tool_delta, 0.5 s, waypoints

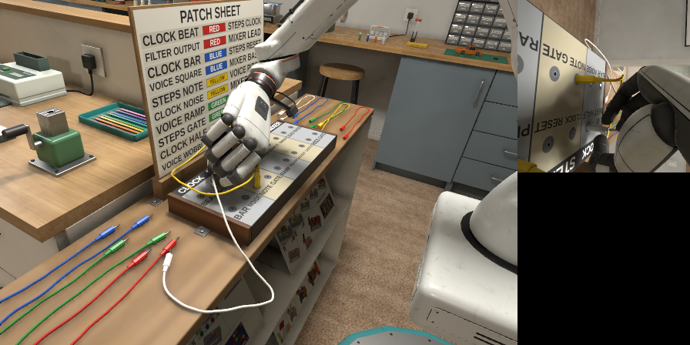R -76 358 575, -68 71 -19, 26 0 -96, 8, tips 25 46 155, 26 88 157, 9 62 104, -14 57 92, -31 56 80. Base. Camera 421, 3 51 86, 100 -6 0

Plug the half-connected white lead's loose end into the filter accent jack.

R496500487502499500499t500500500i499500500m500500501r500500502l501500504 B500500500
